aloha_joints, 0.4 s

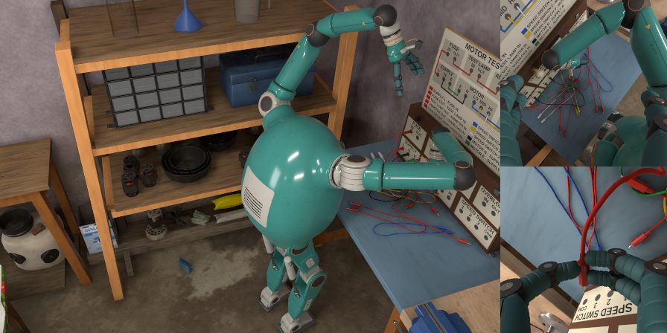R joints 94 72 -84 106 97 -103 23, 402 -325 148, -24 -33 -91, 82 44 -37, 5, tips 0 -12 129, 12 9 131, -12 11 131. L joints 160 31 -75 65 -46 85 -79, 283 -174 612, 26 -45 -85, -93 -34 -11, 126, tips 0 75 145, 12 -74 147, -12 -74 147. Torso joints 475. Base. Camera -852 -961 1350, 41 63 -66, 84 -54 0
[2.784, 0.547, -1.311, 1.132, -0.809, 1.488, -1.377, 1.00, 0.000, 0.075, 0.145, 0.012, -0.074, 0.147, -0.012, -0.074, 0.147, 1.640, 1.249, -1.465, 1.848, 1.687, -1.789, 0.408, 0.04, 0.000, -0.012, 0.129, 0.012, 0.009, 0.131, -0.012, 0.011, 0.131, 0.475, 0.000, 0.000, 0.000]

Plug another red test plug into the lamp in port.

[2.778, 0.548, -1.312, 1.135, -0.808, 1.484, -1.378, 1.00, 0.000, 0.075, 0.145, 0.012, -0.074, 0.147, -0.012, -0.074, 0.147, 1.923, 0.824, -1.762, 1.631, 1.811, -1.863, 0.157, 0.00, 0.000, 0.003, 0.119, 0.012, -0.003, 0.123, -0.012, -0.002, 0.123, 0.476, 0.000, 0.000, 0.000]
